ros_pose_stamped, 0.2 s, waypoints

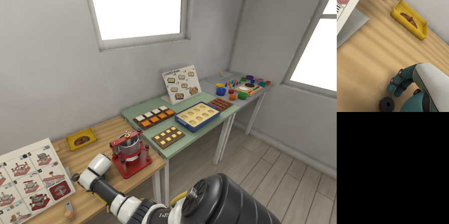R 588 -288 24, 0 0 -100, 93 -37 0, 39, tips 15 19 124, 24 73 125, 6 74 125, -10 41 66, -21 39 60. Base. Camera 38 -79 747, 43 -71 -56, -86 -52 0
pose: {position: {x: 0.5880, y: -0.2882, z: 0.0236}, orientation: {x: 0.828, y: 0.560, z: 0.000, w: 0.002}}
gripper: {position: 0.0389}
thumb: {thumb_x: 0.0151, thumb_y: 0.0195, thumb_z: 0.1241}
index: {index_x: 0.0238, index_y: 0.0733, index_z: 0.1248}
middle: {middle_x: 0.0061, middle_y: 0.0735, middle_z: 0.1248}
ring: {ring_x: -0.0100, ring_y: 0.0405, ring_z: 0.0657}
little: {little_x: -0.0213, little_y: 0.0391, little_z: 0.0595}
base: {forward: 0.0000, left: 0.0000, turn_left: 0.000}

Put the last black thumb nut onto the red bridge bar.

pose: {position: {x: 0.5884, y: -0.2881, z: 0.0168}, orientation: {x: 0.828, y: 0.560, z: 0.001, w: 0.003}}
gripper: {position: 0.0301}
thumb: {thumb_x: 0.0151, thumb_y: 0.0243, thumb_z: 0.1241}
index: {index_x: 0.0238, index_y: 0.0694, index_z: 0.1248}
middle: {middle_x: 0.0061, middle_y: 0.0697, middle_z: 0.1248}
ring: {ring_x: -0.0099, ring_y: 0.0407, ring_z: 0.0650}
little: {little_x: -0.0209, little_y: 0.0384, little_z: 0.0589}
base: {forward: 0.0001, left: 0.0000, turn_left: -0.001}
